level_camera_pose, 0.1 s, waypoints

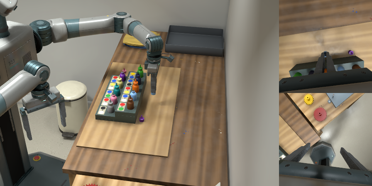R -351 963 1126, 0 100 0, -83 0 -56, 128. L 77 1107 1609, 1 100 0, -17 0 -99, 8. Base. Camera 1211, 0 57 82, 100 0 0
R412741532500600500417500444128 L519777652501600500483500401008 B500500500

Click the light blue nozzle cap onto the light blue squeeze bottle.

L499762642500600500484500401006
